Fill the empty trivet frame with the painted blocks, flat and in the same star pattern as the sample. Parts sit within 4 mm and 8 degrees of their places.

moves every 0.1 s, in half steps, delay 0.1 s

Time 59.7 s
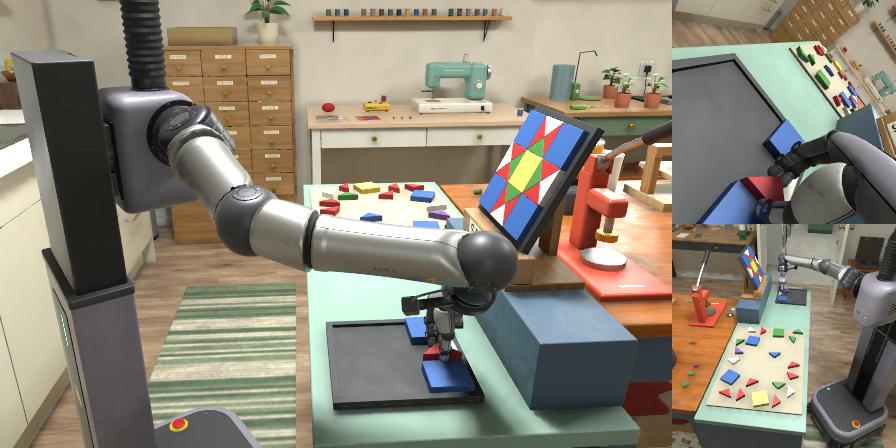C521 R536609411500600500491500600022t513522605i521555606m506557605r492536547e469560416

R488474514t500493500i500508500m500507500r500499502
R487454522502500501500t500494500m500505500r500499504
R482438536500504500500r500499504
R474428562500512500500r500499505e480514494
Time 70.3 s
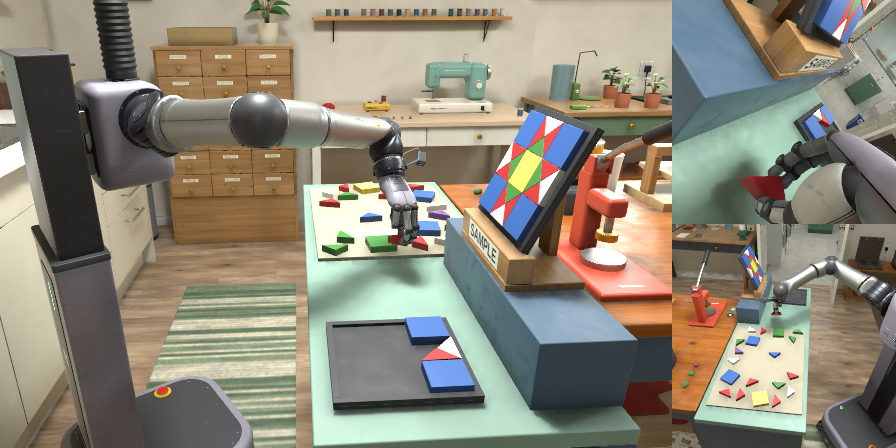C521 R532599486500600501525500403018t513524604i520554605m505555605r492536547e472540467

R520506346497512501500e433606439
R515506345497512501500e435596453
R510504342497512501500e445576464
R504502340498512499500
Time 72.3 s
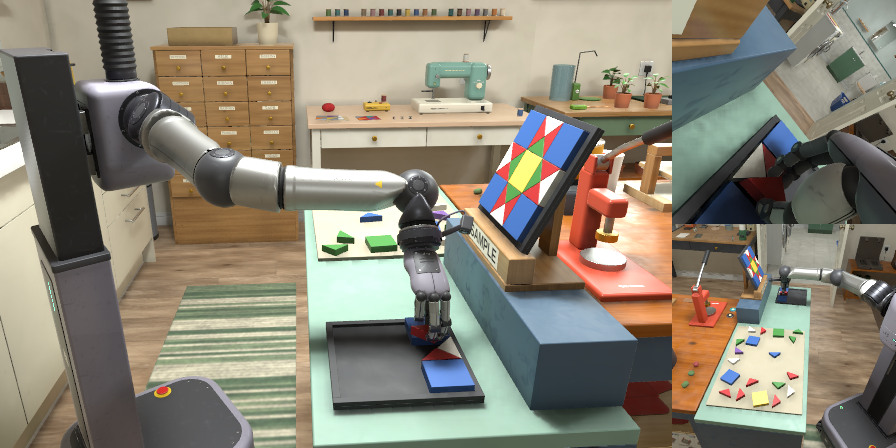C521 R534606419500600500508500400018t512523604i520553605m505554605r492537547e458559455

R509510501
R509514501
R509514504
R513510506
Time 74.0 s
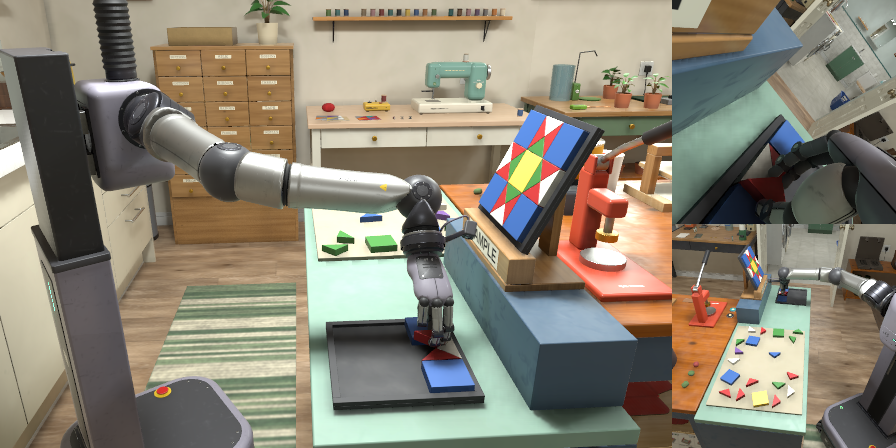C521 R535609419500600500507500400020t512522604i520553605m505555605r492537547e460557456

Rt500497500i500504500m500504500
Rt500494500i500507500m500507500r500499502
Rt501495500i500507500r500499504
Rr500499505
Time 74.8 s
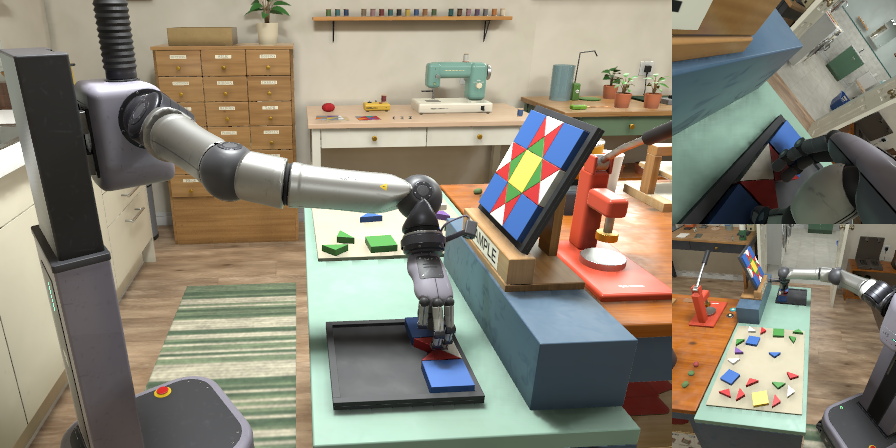C521 R535608419500600500507500400035t513516604i520563605m505563605r492534554e460557456

R505498503
R505490503
R503476509
R499462519500496500500
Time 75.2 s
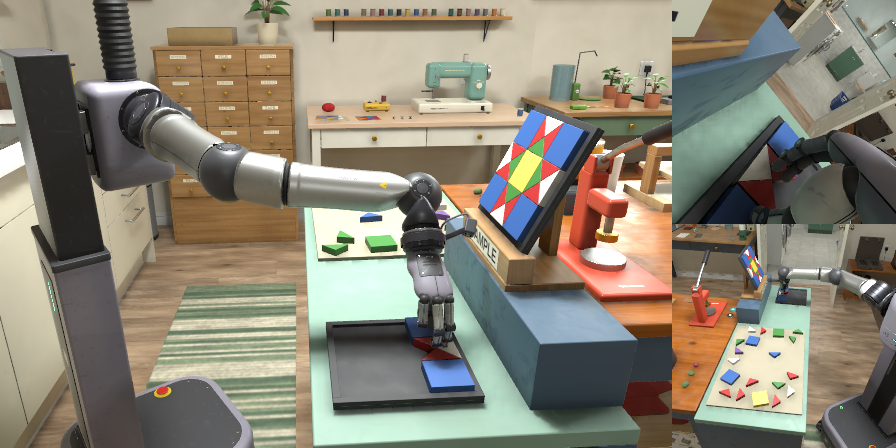C521 R535606419500600500507500400035t513516604i520563605m505563605r492534556e460557456

R491458540500490500500
R483462566500482500500
R474474597500474500500
R469486622500466500500
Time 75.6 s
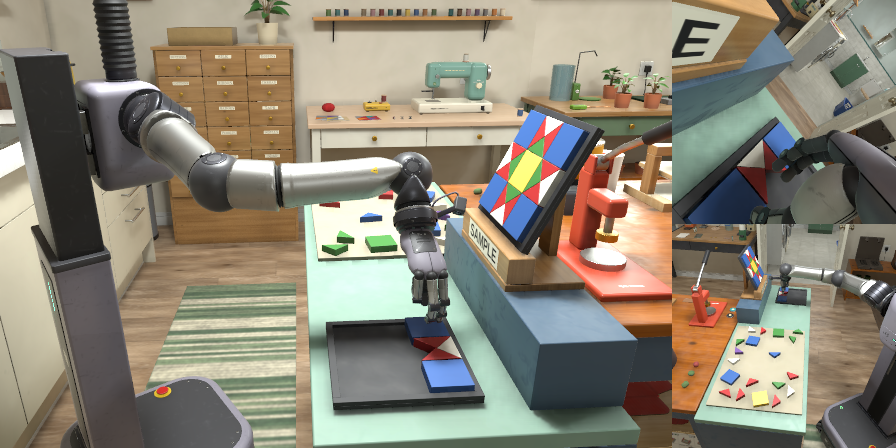C521 R532600429501600500516500401035t513516604i520563605m505563605r492534556e454563453

R467494643499462502500
R469500654499458502500e455522484
R474502660499458502500e470504487
R482504663502458501500e486496493
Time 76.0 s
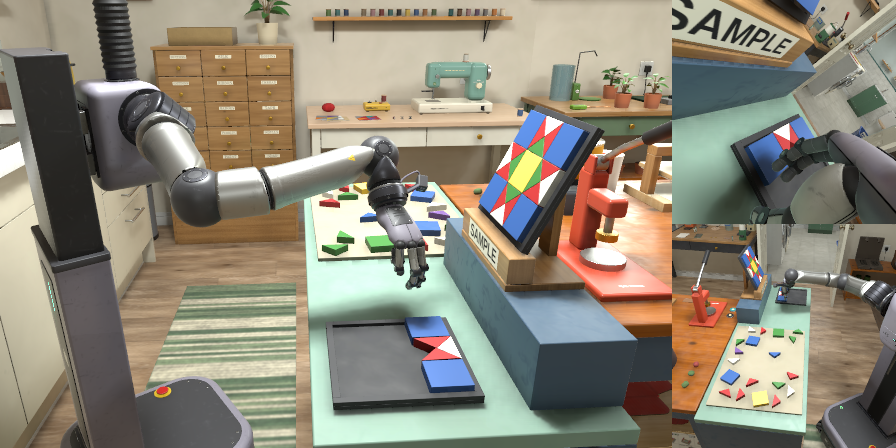C521 R527599450501600499535499407035t513515604i520563605m505563605r492534556e449566451

R492504662502460501500
R505504664503460502500
R519506662503462502500
R535506660502464501500
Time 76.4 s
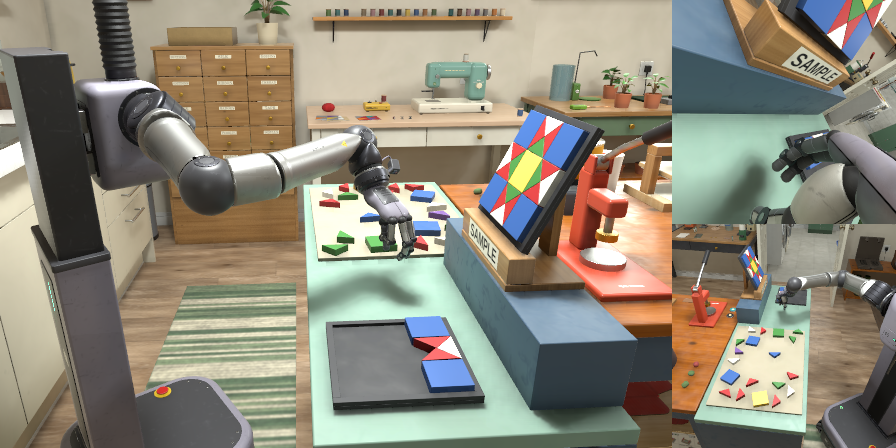C521 R526599476501600499556499417035t513515604i520563605m505563605r492534556e453562452

R550506656502466501500
R563504651501470503500
R575504645501472503500
R585504637502476501500
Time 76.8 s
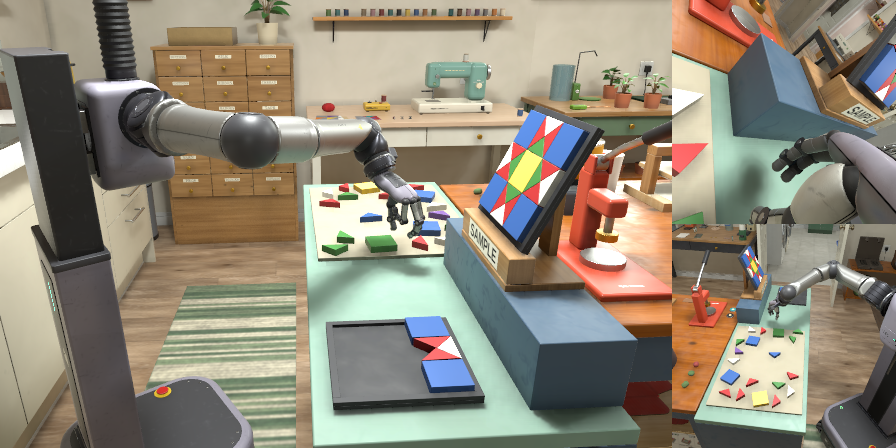C521 R536599505500600499573499431035t513515604i520563605m505563605r492534556e472542467

R595504629502478501500
R604502623500482500500
R609506617501484498500e545488617
R609516612501484498500e537512616
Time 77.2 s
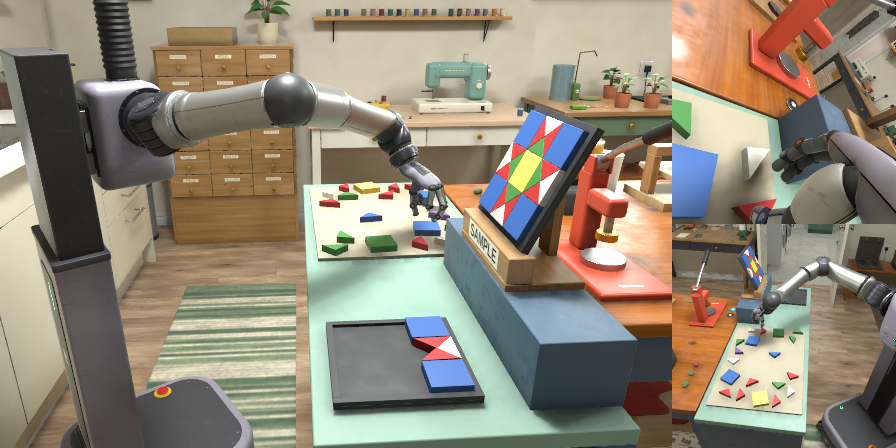C521 R552599526499600499580500440035t513515604i520563605m505563605r492534556e484535491

R598530597501486498500
R584544578501488498500
R563546556
R542540534
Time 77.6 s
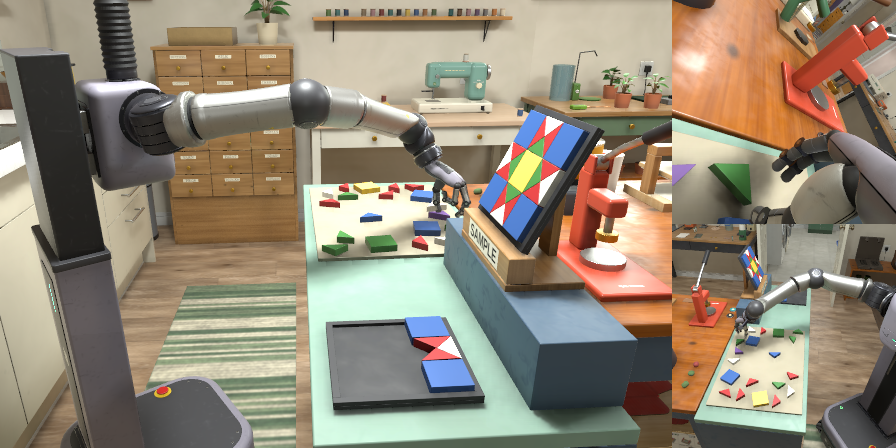C521 R566605540499600500584501446035t513515604i520563605m505563605r492534556e488542512

R526526518
R516514509
hold
hold
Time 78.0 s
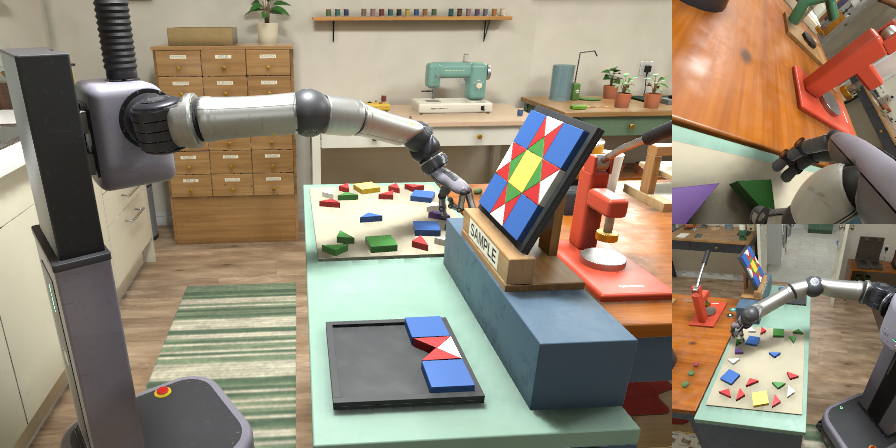C521 R568608542500600500584500446035t513515604i520563605m505563605r492534556e489546517

hold
R508516503t500505500i500496500m500495500
R508528503
R508528503i500496500
Rt500504500i500496500m501495500
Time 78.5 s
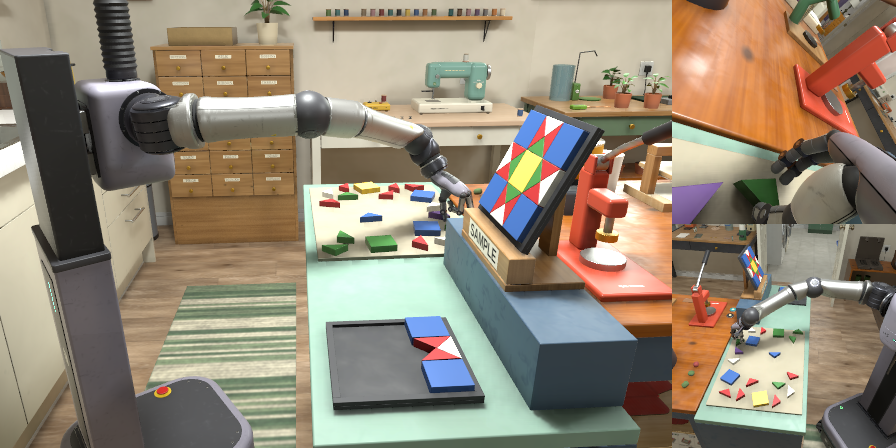C521 R568611542500600500584500446027t513520604i520559605m505559605r492534556e489547517

Ri500496500
Rt500504500i500496500m500495500
Rt500504500i500496500m500495500
Rt499500500i499500500m500499500
Rt500504499i499499500m500499499r500500499
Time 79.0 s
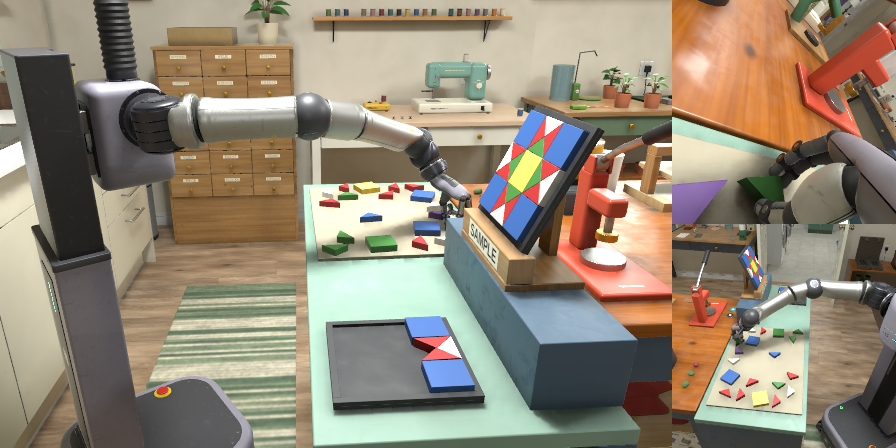C521 R568611542500600500584500446020t513522605i520555605m506554606r492534556e489547517

Rt501509498i499497499m500497498r500500497
Rt501512497i500495499m500495498
hold
R509498504i499494498m499494498r500500498
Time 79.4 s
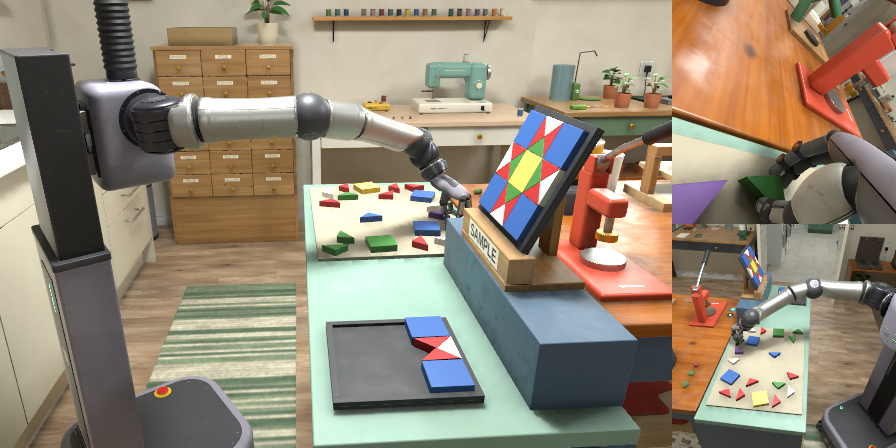C521 R568612542500600500584500446018t513524604i520555605m506554605r492534553e489547517

R508486506r500500498
R503470499500498500500r500500498
R491454492t500511497r500500498
R473448472500496500500e490436396
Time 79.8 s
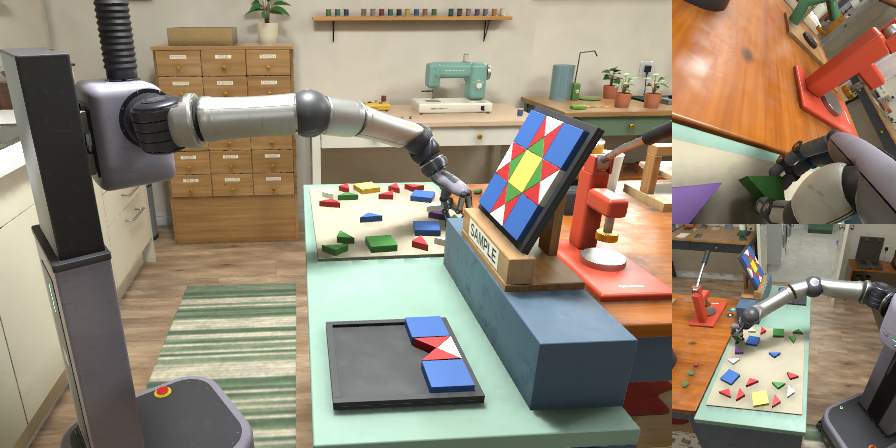C521 R568608541500600500585500447018t513524604i520555605m505554605r492534551e489546517

R453448452499492502500r500500498e478436363
R429460431499488502500e464450331
R409478410499484502500
R395492395500482500500r500501499
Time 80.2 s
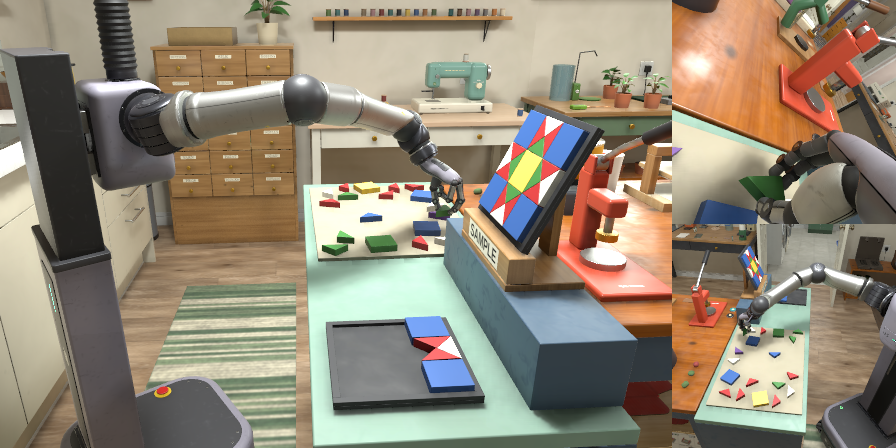C521 R556599530500600500588500452018t512524604i520555605m504554605r492534549e485536493

R391500388500480500500
R393504384499480502500
R400506382501480503500r500501499
R410508377501480503500e343674364
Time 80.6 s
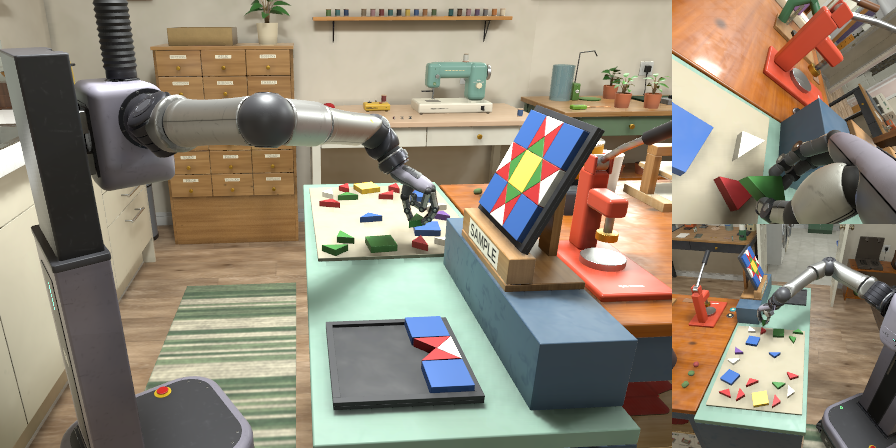C521 R540598511501600500592499461018t512524604i520555605m504554605r492535548e474540470

R422506368499478502500e331674400
R435504355497478501500
R447504344497480501500
R459504338497480501500
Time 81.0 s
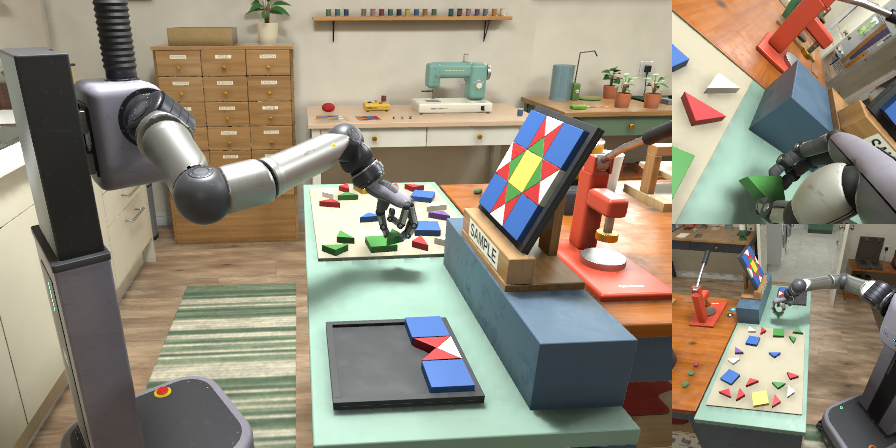C521 R526599485501600501597500475018t512524604i520555605m504554605r492536547e444569450

R474504338497480501500
R488504338497480501500e417536493
R503504339497480501500e446520497
R514502339499480502500e477506498
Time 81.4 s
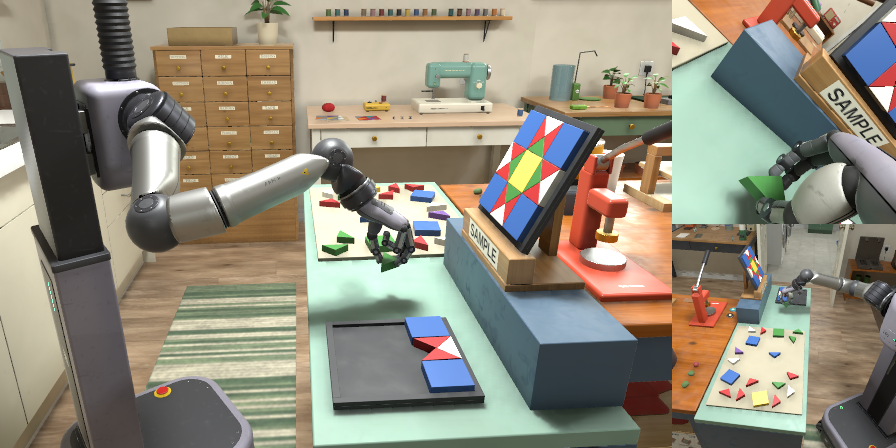C521 R522599457500600500599500487018t512524604i520555605m504554605r492536547e431576448

R521502340500480500500e504492498
R527504346498480499500e526482498
R531510354498482499500e543474501
R530520372498484499500e554472506
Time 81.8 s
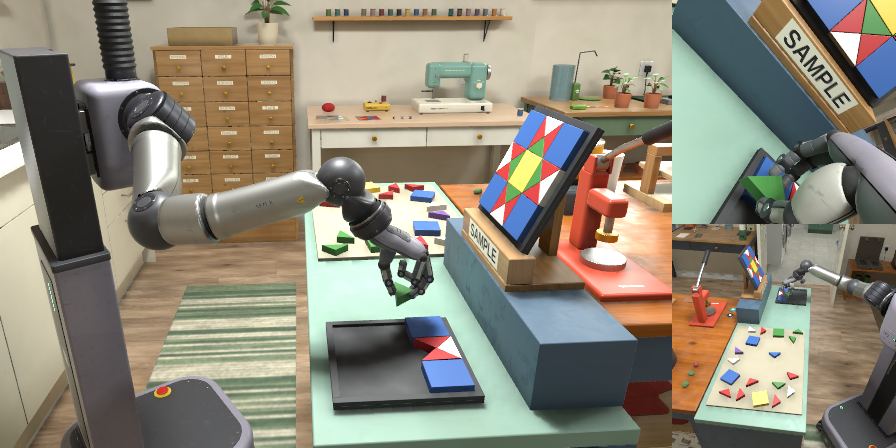C521 R526599433500600501600500497018t512524604i520555605m504554605r492536547e433574448

R526534399498488499500
R519538430498492499500
R512534462
R507522483497498501500
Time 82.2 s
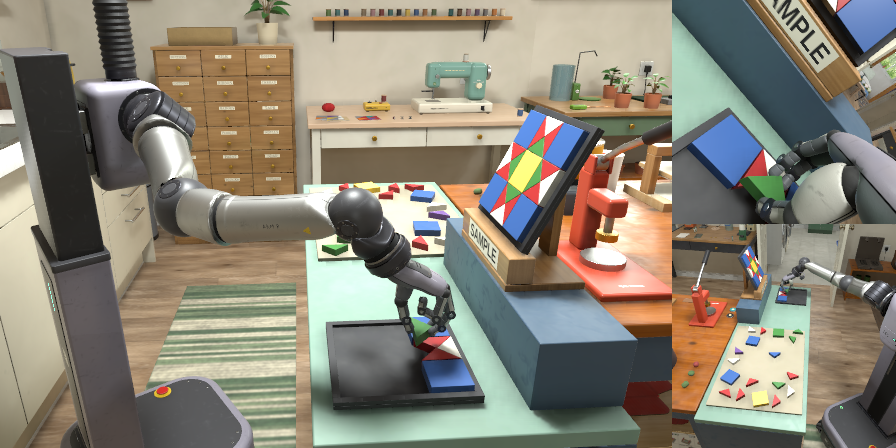C521 R530605415500600501600500505018t512524604i520555605m504554605r492536547e445569450

R502512497497498501500
R502506501
hold
hold
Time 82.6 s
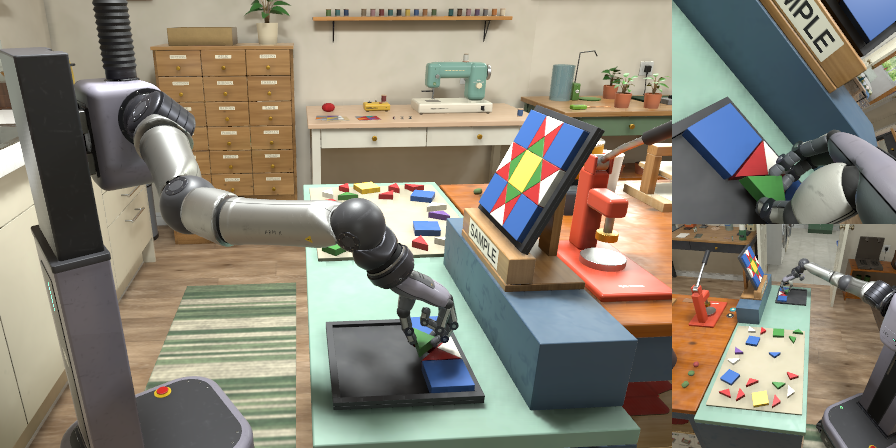C521 R530607414500600500600500505018t512524604i520555605m504554605r492536547e445568450

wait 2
R503502507
R503506509500498500500
R503510509
R503512507
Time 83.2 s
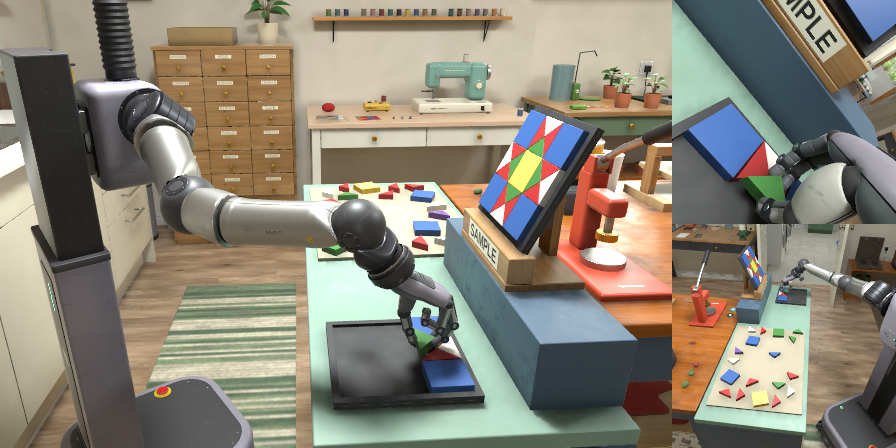C521 R530607414500600500600500506018t512524604i520555605m504554605r492536547e445568450

R502512504
R505508503
hold
hold
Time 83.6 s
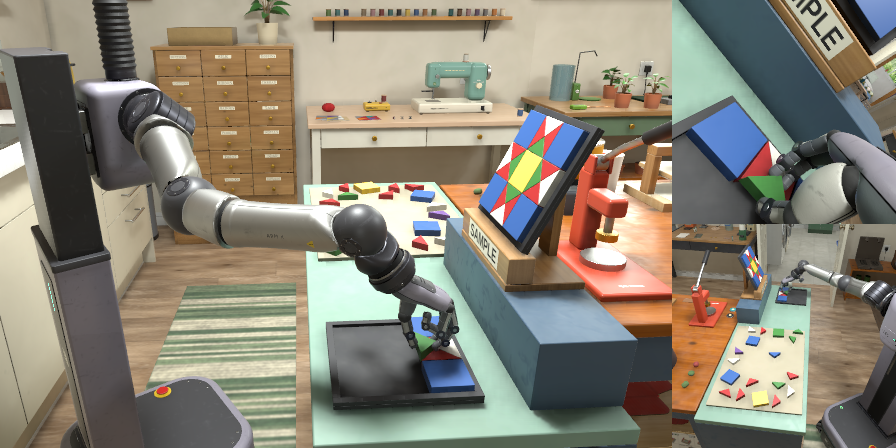C521 R531609415500600500600500506018t512524604i520555605m504554605r492536547e446569450

R501502503
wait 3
Rt499508498i500496499m501496499
R501500503t500503500i500499500m500499500
Rt500499500i500501500m500501500
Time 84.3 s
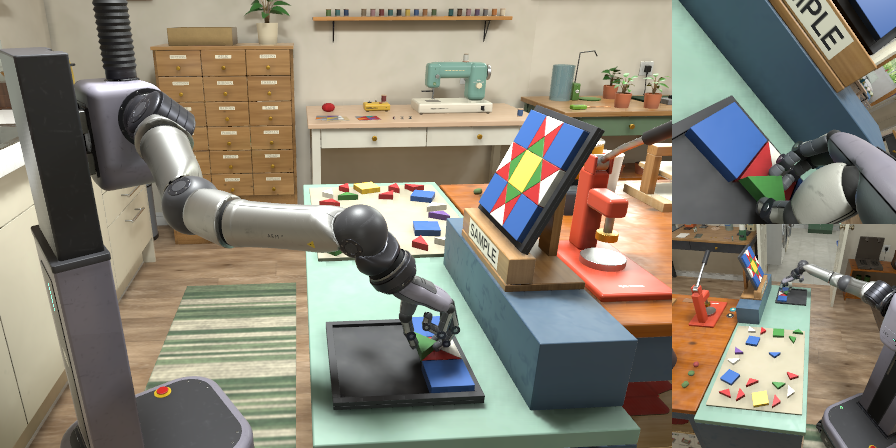C521 R531609415500600500600500506018t512524604i520555605m505554605r492536547e446569450

R502498504t501498500i500502500m499502500
R501492506t500497500i500503500m500503500
R501482506t500496500i500504500m500504500
R499468516t500489500i500512500m500513500r500499504
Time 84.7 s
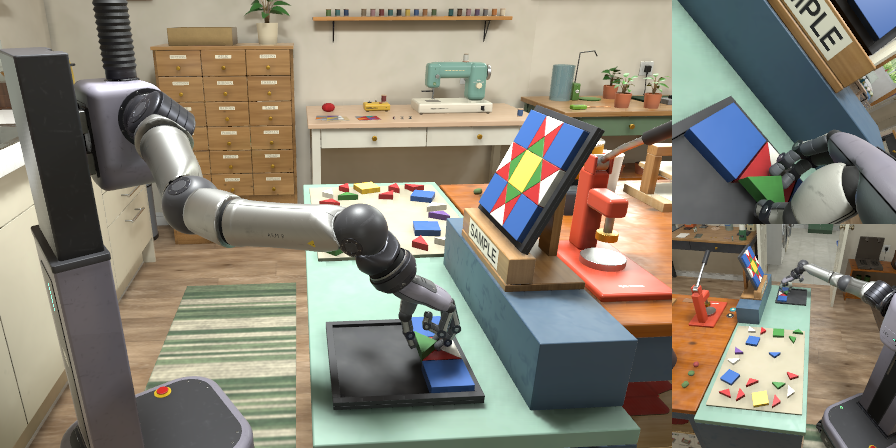C521 R531608415500600500600500506024t512521605i520557605m504557605r492536547e446568450

R498456530500498500500t500481500i500520501m500520500
R497458561500496500500t500480500i500519500m501520500r500499505
R496466590i500512500r500499504e458522490
R496480621499494502500r500499504e453532494
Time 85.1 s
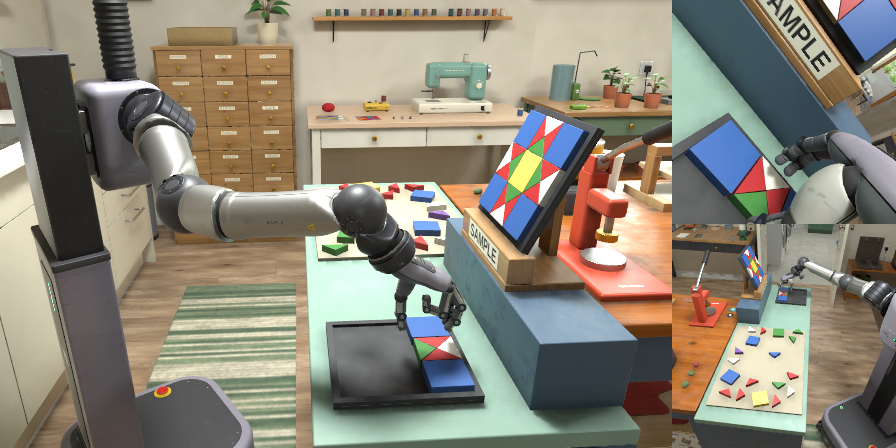C521 R531602419500600500600500507058t512504605i520576606m505575606r492535551e443568449

R494492645499494502500i500502500e453534497
R493498661500492500500e458528498
R493502668500492500500e467522499
R493502668502492501500e478514500
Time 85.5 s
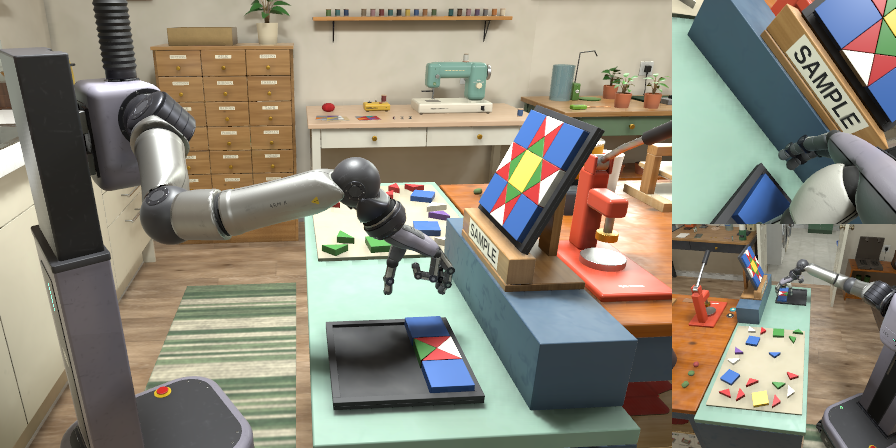C521 R529599445500600499599500511070t512497605i520581606m505580606r492534555e436573448

R495504669502492501500e492510502
R495504669502492501500
R493502671502492501500
R493502668502490501500
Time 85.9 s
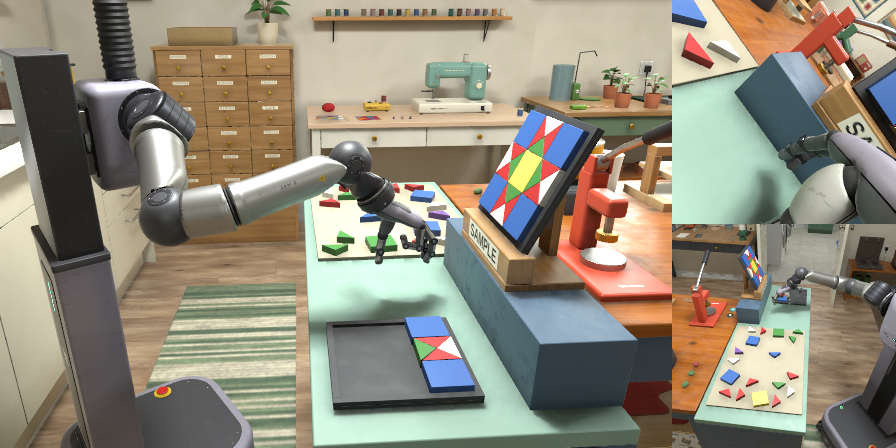C521 R528599473500600499599500515071t512497605i520581606m505580606r492534555e440572449

R493502668503490499500
R493504668503492499500
R493504671501492498500
R493502671500492500500
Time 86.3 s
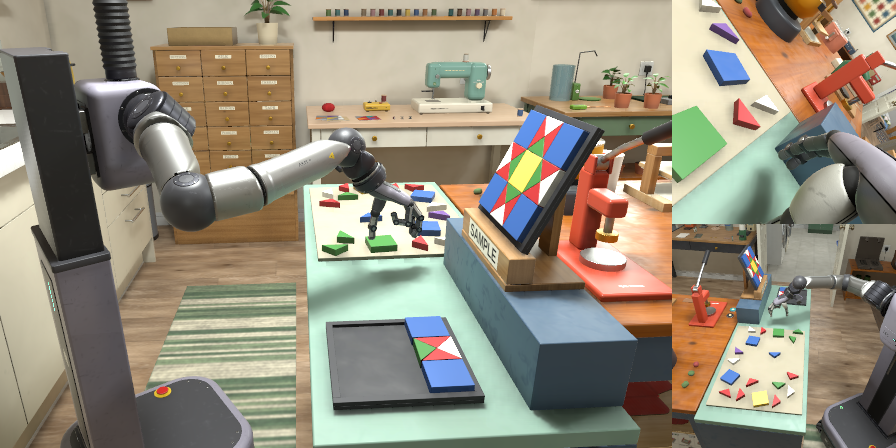C521 R527599501500600500598500520071t512497605i520581606m505580606r492534555e451563451

R493502671502492501500
R493502668502492501500
R493504668502492501500
R494504666500492500500
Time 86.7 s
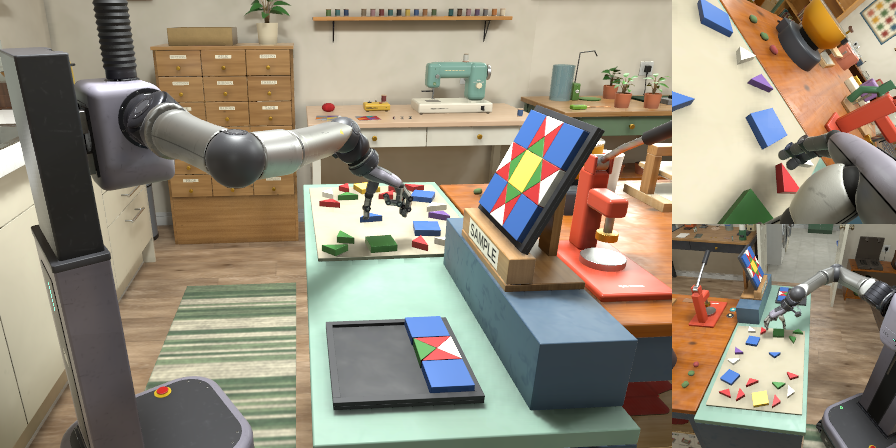C521 R525599530500600499597500525071t512497605i520581606m505580606r492534555e470545464

R494504666500492500500
R493502668500492500500
R493502668502492501500
R493502668503492499500
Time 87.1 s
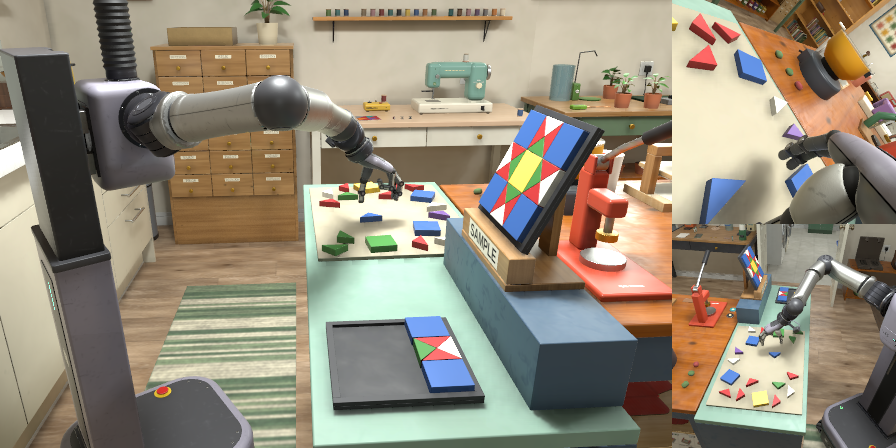C521 R524599558500600499596500529071t512497605i520581606m505580606r492534555e482532489

R493504668501492498500
R495504669501492498500e513490628
R496504667500492500500e504502624
R495512662500492500500
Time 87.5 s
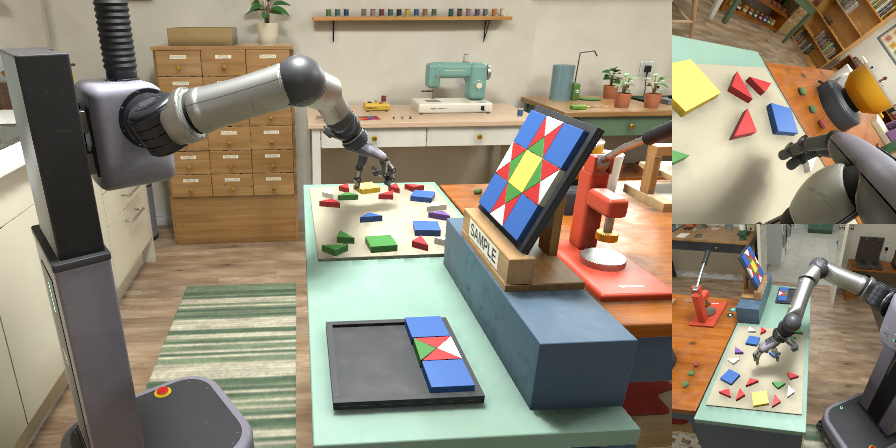C521 R523599586500600500594500534071t512497605i520581606m505580606r492534555e486530515

R495522650500492500500
R497536627501494498500
R499546599501496498500
R503544563
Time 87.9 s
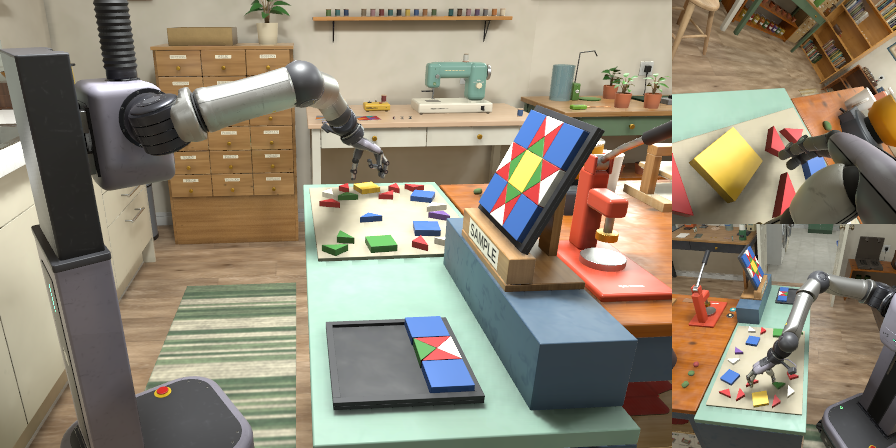C521 R521602608499600499593501537071t512497605i520581606m505580606r492534555e484535533

R505534535501498498500
R506520516
hold
hold
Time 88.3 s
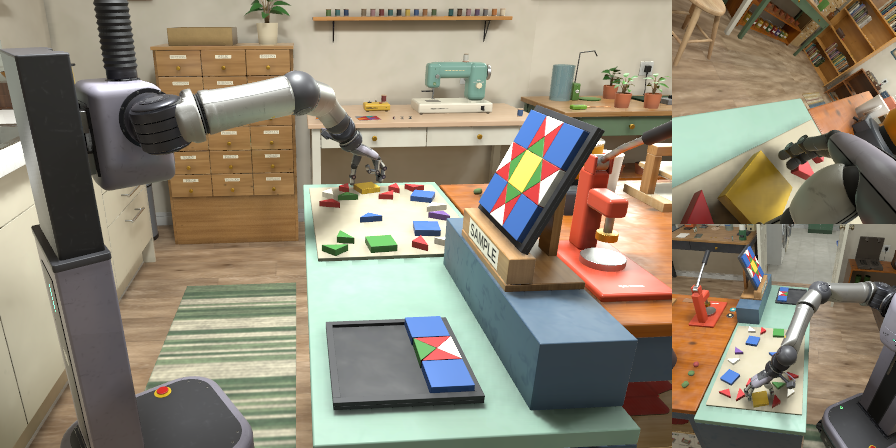C521 R521608616500600500592500538071t512497605i520581606m505580606r492534555e482540541

hold
R505518506t501503500i500497500m500496500
R505528506t501504500i500496500
R505528506t500504500m500496500
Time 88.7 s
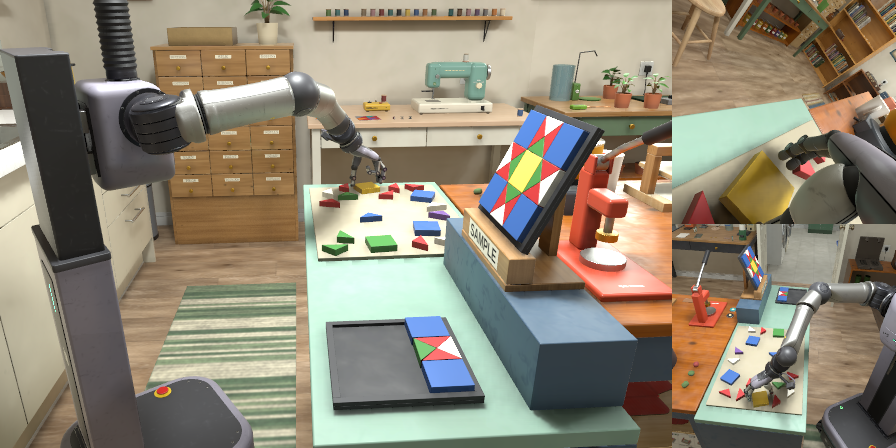C521 R521609616500600500592500538067t512499605i520579606m505578606r492534555e482540541

Rt500504500i500496500m500495500
Rt500504500i500496500m500495500
Rt500504500i500496500m500495500
Rt500504500i500496500m500495500
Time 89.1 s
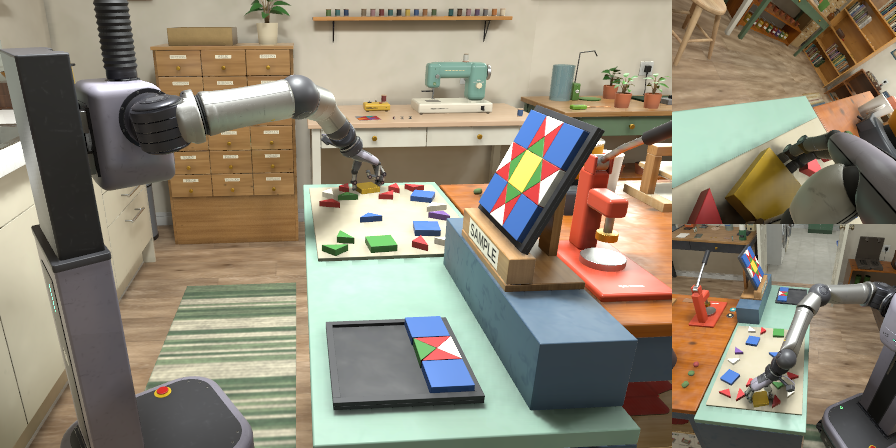C521 R521612616500600500592500538057t513504605i520574606m505573606r492534555e482542542

Rt500499500i500496500m500500499
Ri500496500
Rt500503500i499500500m500498500
Rt500509500i499499500m500495500r500500499
Rt501514500i499497500m500494500r500500497
